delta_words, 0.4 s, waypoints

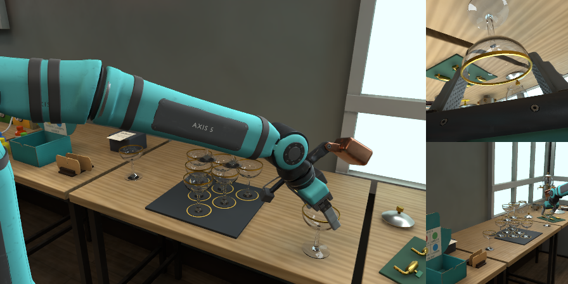R 259 425 674, 52 83 19, -35 0 94, 84. Camera 540, 0 34 94, 100 -1 0

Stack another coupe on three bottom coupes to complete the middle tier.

R left 110 up 96 away 75 ccw 14 close 4
